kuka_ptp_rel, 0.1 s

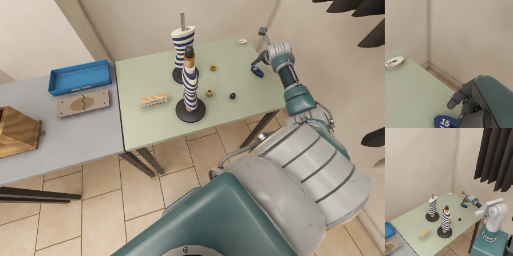R joints 0 51 22 70 26 -52 72, 471 -701 87, 48 5 -87, 9 -100 0, 33, tips 15 14 124, 15 80 125, 7 44 74, -10 41 66, -22 40 59. Torso joints 712. Base. Head -34 63. Camera 104 -42 653, 37 -25 -89, -57 -82 0

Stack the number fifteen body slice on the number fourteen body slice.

PTP_REL {A1 0.49, A2 -0.81, A3 0.03, A4 -1.69, A5 -1.62, A6 0.98, A7 1.21}
GRIP(33.4)
